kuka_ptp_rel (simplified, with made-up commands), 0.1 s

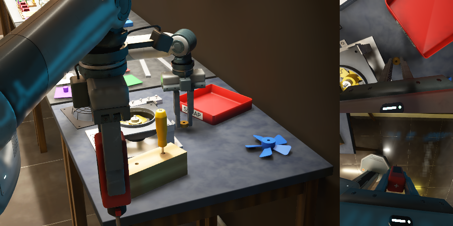R joints 151 63 -111 126 -49 102 -128, 367 -332 357, 0 0 -100, 17 -99 0, 42. L joints 47 68 -40 101 77 -101 122, 534 515 26, 0 0 -100, 99 11 0, 26. Torso joints 601. Base. Camera 422 -1021 777, 4 91 -42, 100 -6 -3

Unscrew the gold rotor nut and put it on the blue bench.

R: GRIP(31.4)
L: PTP_REL {A1 -0.16, A2 -0.09, A3 -0.06, A4 -0.10, A5 -0.15, A6 0.20, A7 -0.04}
L: GRIP(0.1)
